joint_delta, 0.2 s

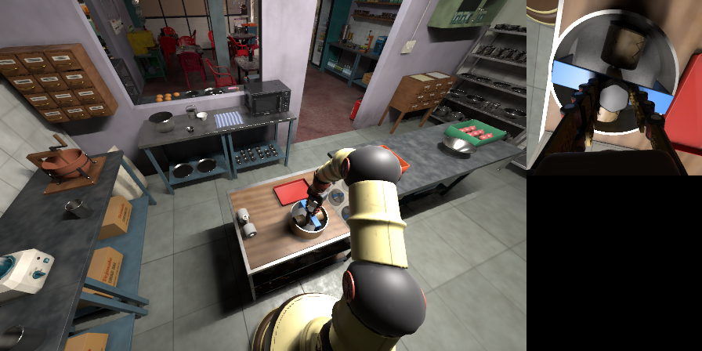R joints 10 21 36 86 0 36 -138, 602 -100 172, 0 0 -100, 79 62 0, 41. Torso joints 354. Base. Camera 60 188 1026, 69 -2 -72, -3 -100 0

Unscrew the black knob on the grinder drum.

R499504497496498509406511 B500500500
